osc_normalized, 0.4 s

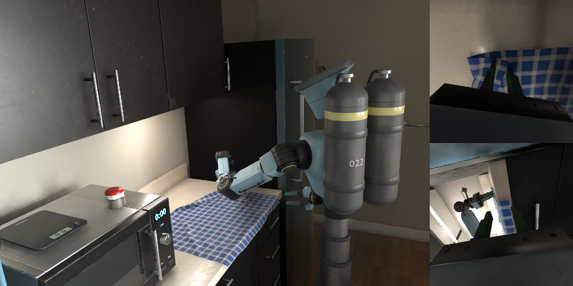R 325 56 912, 70 69 -16, -11 -13 -99, 40. L 542 311 925, 9 -13 -99, -87 -50 -2, 24. Camera -1141 861 1678, 93 -27 -26, -30 -95 -7

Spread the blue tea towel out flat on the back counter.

[0.000, 0.000, 0.000, 0.000, 0.000, 0.000, 0.26, 0.041, 0.025, 0.008, -0.007, -0.001, 0.000, 0.85]
